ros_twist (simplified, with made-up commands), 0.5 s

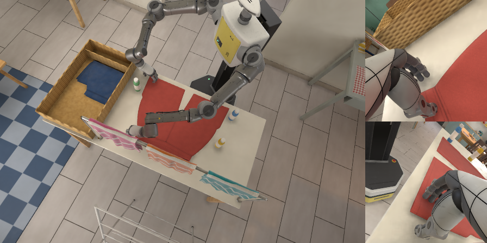R 595 -137 823, 0 1 -100, -62 79 1, 59, tips 13 13 134, 25 88 135, 6 88 135, -11 89 131. L 849 224 823, 0 0 -100, -74 68 0, 58, tips 13 -14 134, 25 -88 136, 6 -88 135, -11 -89 131. Base. Camera 897 668 2218, -24 -26 -93, -89 45 10

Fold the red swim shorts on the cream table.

right_twist: {linear: {x: 0.000, y: 0.000, z: 0.000}, angular: {x: 0.00, y: 0.00, z: 0.00}}
right_gripper: {position: 0.059}
right_thumb: {thumb_x: 0.000, thumb_y: 0.000, thumb_z: 0.000}
right_index: {index_x: 0.000, index_y: 0.000, index_z: 0.000}
right_middle: {middle_x: 0.000, middle_y: 0.000, middle_z: 0.000}
right_ring: {ring_x: 0.000, ring_y: 0.000, ring_z: 0.000}
left_twist: {linear: {x: -0.002, y: -0.001, z: 0.001}, angular: {x: 0.00, y: 0.00, z: 0.00}}
left_gripper: {position: 0.058}
left_thumb: {thumb_x: 0.000, thumb_y: 0.000, thumb_z: 0.000}
left_index: {index_x: 0.000, index_y: 0.000, index_z: 0.000}
left_middle: {middle_x: 0.000, middle_y: 0.000, middle_z: 0.000}
left_ring: {ring_x: 0.000, ring_y: 0.000, ring_z: 0.000}
cmd_vel: {linear: {x: 0.000, y: 0.000}, angular: {z: 0.000}}
